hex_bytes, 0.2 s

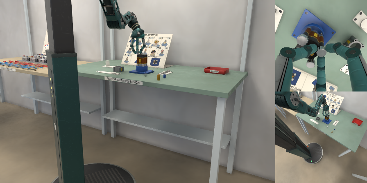R 1 164 1671, 0 100 0, -90 0 44, 21, tips 0 -19 152, 17 10 152, -17 10 152. Base. Camera 1166, 0 26 96, 100 0 0

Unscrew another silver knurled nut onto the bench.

8027FA8008057F7816F808008037F480080080080D7FC7EE800800800
